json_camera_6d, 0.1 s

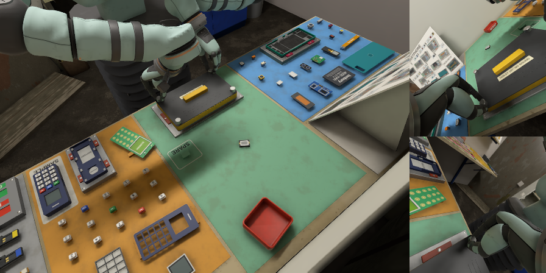R -128 -110 665, 8 60 80, -86 -36 36, 3, tips 13 28 104, 13 50 105, 6 38 53. L 17 -200 715, 9 59 80, -76 -48 44, 3, tips 13 -28 104, 13 -50 105, 6 -38 53. Base. Camera 500, -9 -59 -80
{"right": {"position": [-0.128, -0.110, 0.665], "rotation": [-0.502, 0.717, -0.484, -0.861, -0.363, 0.356], "gripper": 0.003, "thumb": [0.013, 0.028, 0.104], "index": [0.013, 0.050, 0.105], "middle": [0.006, 0.038, 0.053]}, "left": {"position": [0.017, -0.200, 0.715], "rotation": [-0.644, 0.648, -0.406, -0.760, -0.480, 0.438], "gripper": 0.003, "thumb": [0.013, -0.028, 0.104], "index": [0.013, -0.050, 0.105], "middle": [0.006, -0.038, 0.053]}, "base": [0.000, 0.000, 0.000]}

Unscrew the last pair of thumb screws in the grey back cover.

{"right": {"position": [-0.128, -0.109, 0.665], "rotation": [-0.576, 0.682, -0.450, -0.813, -0.426, 0.396], "gripper": 0.002, "thumb": [0.013, 0.028, 0.104], "index": [0.014, 0.050, 0.105], "middle": [0.006, 0.037, 0.053]}, "left": {"position": [0.017, -0.200, 0.715], "rotation": [-0.709, 0.602, -0.366, -0.700, -0.537, 0.472], "gripper": 0.001, "thumb": [0.013, -0.028, 0.104], "index": [0.013, -0.050, 0.105], "middle": [0.006, -0.037, 0.053]}, "base": [0.000, 0.000, 0.000]}
